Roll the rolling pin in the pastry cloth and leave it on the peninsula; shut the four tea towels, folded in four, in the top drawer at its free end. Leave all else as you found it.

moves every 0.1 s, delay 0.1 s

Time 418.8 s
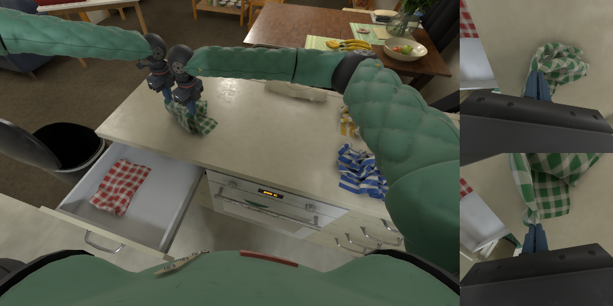C555 R460634391500600500556500583002e584573366 L433634409499600500556500583002e347531330 E500555

R490519484 L490518483
R491518484 L491518484
R491518483 L491519484
R490519483 L490519484
R490520484 L490519483e492508493
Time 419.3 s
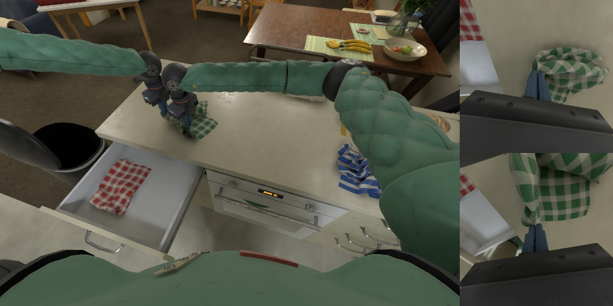C555 R455644383500600500556500583002e579579366 L427644401499600500556500583002e342535326 E500555

R490519484 L490519483e495507495
R491519484 L491518484
R493517486 L493516486
R494513489 L494513489
R495511490 L495512491e493514494
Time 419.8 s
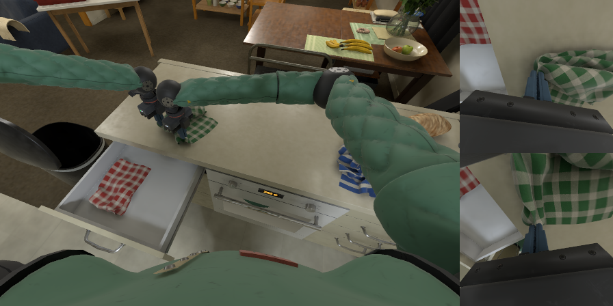C555 R449654375500600500556500583002e574586365 L422653393499600500556500583002e337539321 E500555

R495512490 L495512490e491520492
R495512491e492509498 L495512490e493518493
R495512491 L495511491e495510495
R498509494 L498508494e498506498
R500500498 L500501498
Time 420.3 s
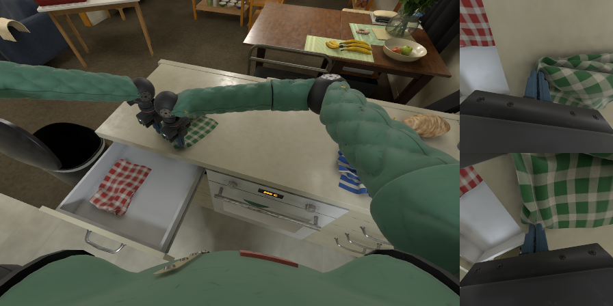C555 R447660371500600500556500583002e571590364 L419660389499600500556501583002e334546318 E500555

hold
hold
hold
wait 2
R501500500 L500500499
hold
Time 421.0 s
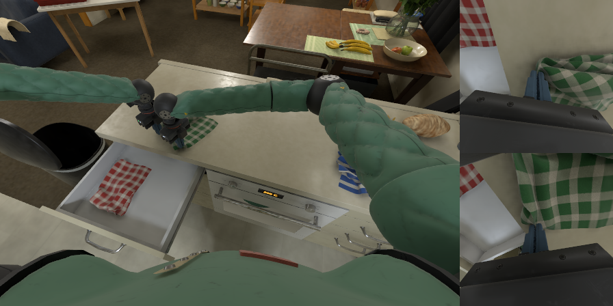C555 R446661370500600500556500583002e571590364 L419660389499600500556500583002e334546317 E500555

hold
hold
R501500499500500500507 L501500499500500500507
hold
hold
hold
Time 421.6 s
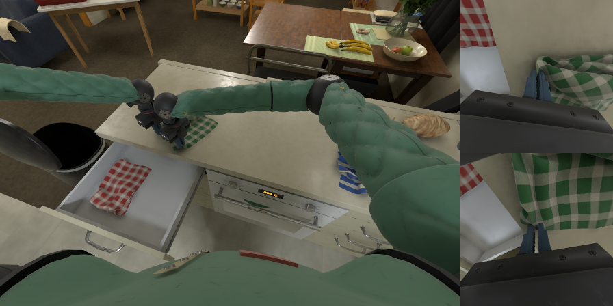C555 R446661371500600500556500583008e571590364 L418660389499600500556500583008e334546317 E500555

R501500499500500500509 L501500499500500500508
hold
hold
hold
R501500499500500500508 L501500499500500500508
hold
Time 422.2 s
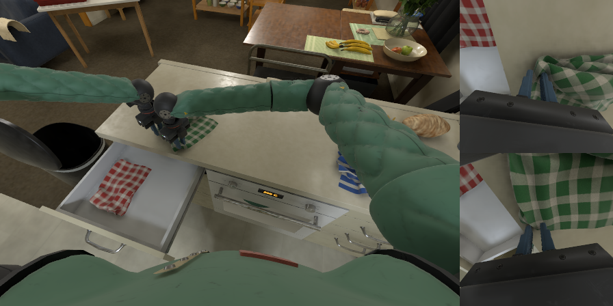C555 R446660371500600500556500583017e571590364 L418660389500600500556501583016e334546317 E500555

hold
hold
R501492498500500500507 L501492499501500500508
R502479498 L500478500
R503468498501500500508 L498468500500500500508
R504464498 L498464499e495485493
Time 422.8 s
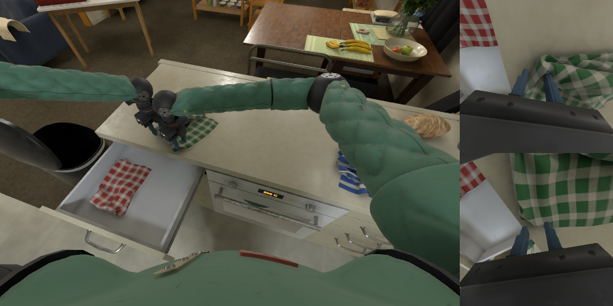C555 R446657370500600500556500583032e571587365 L418656389500600500556500583032e333545316 E500555

R506472501500504500500 L499471502500503500500e500487498
R509486508499511500500 L501484508500509500500
R511499512499517500500 L502496512500514501500
R511500515500518500500 L503496514500515500500
R511502514500518500503 L503497512500515500503
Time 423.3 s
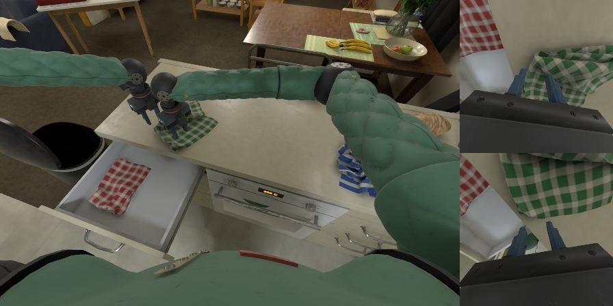C555 R450644374500600500567500574040e575582366 L418643392500600500565500576040e332539315 E500555

R511501513501519500500 L503497512500515500500
R511500512501518500500 L503497512500515500500
R512500514500518500500 L503497512500515500500e509498511
R511501514500518500500 L503497512500515500500e509498511
R511501514500518500500 L503497513501515500500e509498510
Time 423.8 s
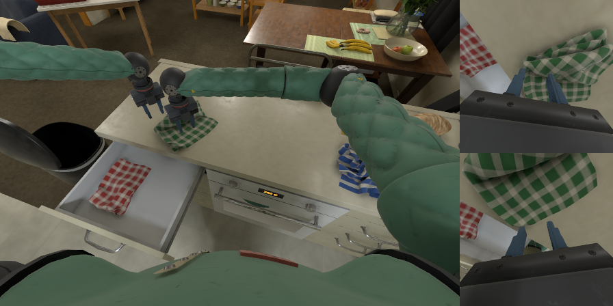C555 R455645381500600500588500548043e579583365 L419642399500600500583500555043e335539318 E500555

R511501514500518500500 L502497512501515500500
R511501514501518500500 L502496512500515500500
R511499514501518501503 L503495513500515500503
R511501513500518501500 L503497512500515500500
R511501514500519500500 L503497512500515500500
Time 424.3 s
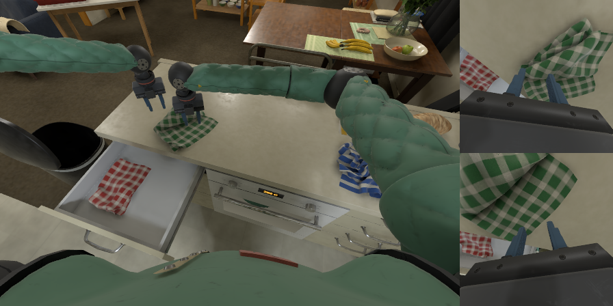C555 R460644389500600500599500517043e583584364 L419640406500600500595500530047e338537322 E500555

R511501513500519500500 L503497512500515500500
R511500514500518500500 L503498513501515500500e511499512
R511501513500518500500e502506497 L503497512501515500500
R511500514501518500500 L503496512500515500500
R512502513500519500500 L503498512500516500500
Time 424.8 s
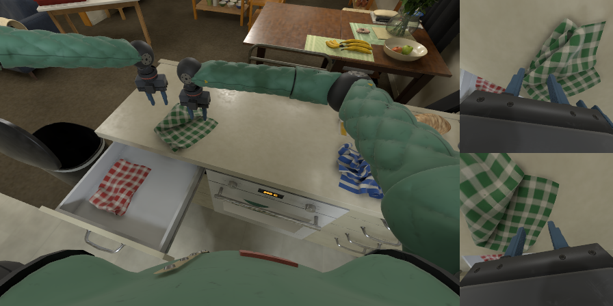C555 R465646397500600500598500480046e587588362 L420639414500600500600500500046e342538326 E500555

R512499514500518500503 L503497513501515500503
R511501514500518500500 L503497512500515500500
R511501514501518500500 L502496512500515500500
R511501513501518500500 L503496513500515500500e511499510
R511500513500518500500 L503496513501515500500
